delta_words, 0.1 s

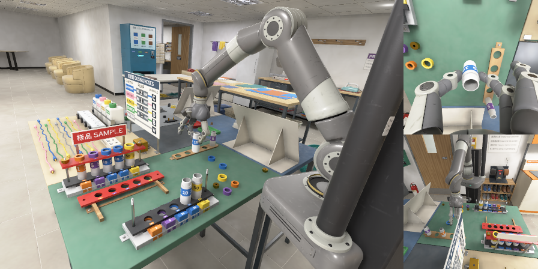R 5 392 945, -2 100 3, -65 -4 76, 32, tips 0 -30 175, 30 95 176, 0 26 178, -30 98 175. Base. Camera 1347, 3 37 93, 100 -8 0

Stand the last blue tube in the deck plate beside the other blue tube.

R left 26 up 2 near 55 tipaway 0 close 15t500511496i500500500m500483494r500500500 B500500500
